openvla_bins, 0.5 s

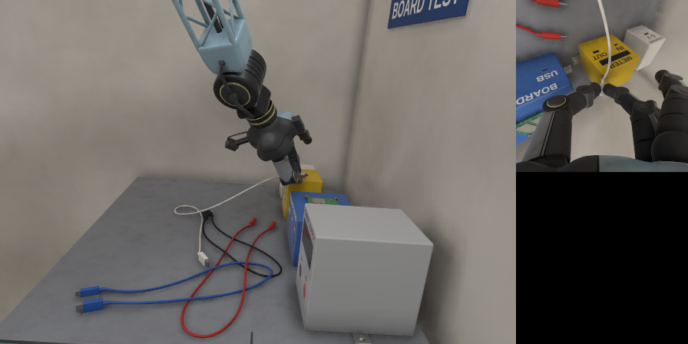R 84 -1 887, 41 59 69, 4 -77 63, 2, tips 0 -14 176, 30 95 176, 0 11 178, -30 95 176. Camera 378, 7 -95 -29

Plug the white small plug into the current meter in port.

127 130 130 128 128 128 0 128 127 129 128 130 127 128 129 129 128 131 127
